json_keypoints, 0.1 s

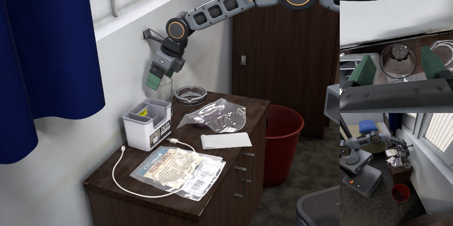R 555 507 582, 31 31 -90, 71 -71 0, 88. Camera -606 828 1106, 84 -25 -47, -32 -95 -6
{"arm": {"points": [517.6, 470.2, 689.9, 517.1, 545.3, 581.9, 593.2, 469.2, 582.3]}}

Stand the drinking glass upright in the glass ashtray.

{"arm": {"points": [517.4, 469.9, 665.4, 516.9, 545.1, 557.5, 593.0, 468.9, 557.8]}}
